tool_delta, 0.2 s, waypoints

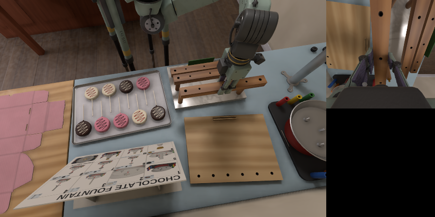R 202 511 311, 1 100 -1, -14 2 99, 34. Base. Camera 694, -3 92 40, 100 4 0

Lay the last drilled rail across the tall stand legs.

R502533495498501500466 B500500500
